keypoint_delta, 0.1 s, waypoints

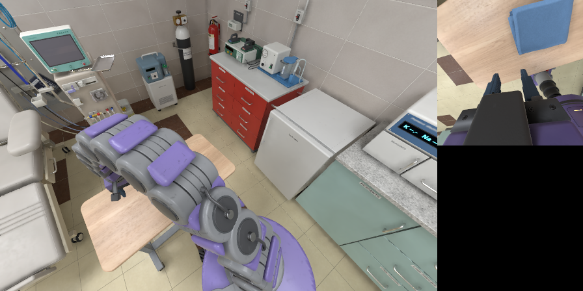R -377 687 288, -3 100 -2, 87 4 49, 45. Base. Head -22 52. Camera 1749, 0 79 61, 100 0 0

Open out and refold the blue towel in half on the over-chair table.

R507544518499500503500499500 B500500500
